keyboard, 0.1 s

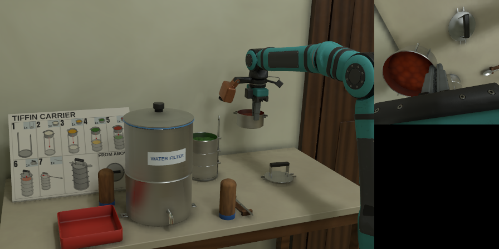R 275 463 1653, 1 100 0, 24 0 -97, 4. Base. Camera 679, 0 29 96, 100 -2 0

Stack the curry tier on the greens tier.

> a11 r18 s7 q4 x4
